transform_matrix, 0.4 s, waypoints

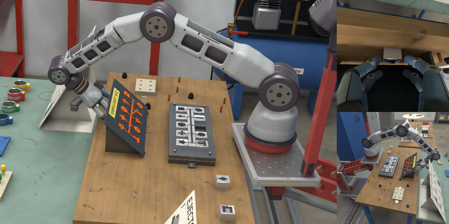R 788 -193 42, -75 -6 -66, 8 -100 0, 49, tips 18 -33 147, 18 32 146, -18 32 146, -18 -33 146. Base. Camera 853 1555 967, -13 -88 -46, -99 10 8
matrix: 0.661 0.079 -0.747 0.788 0.050 -0.997 -0.061 -0.193 -0.749 0.004 -0.663 0.042; gripper: 0.049; thumb: 0.018 -0.033 0.147; index: 0.018 0.032 0.146; middle: -0.018 0.032 0.146; ring: -0.018 -0.033 0.146
base: 0.000 0.000 0.000

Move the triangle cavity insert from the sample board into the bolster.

matrix: 0.623 0.066 -0.780 0.777 0.042 -0.998 -0.051 -0.193 -0.781 -0.001 -0.624 0.039; gripper: 0.050; index: 0.018 0.033 0.147; middle: -0.018 0.033 0.147; ring: -0.018 -0.032 0.146
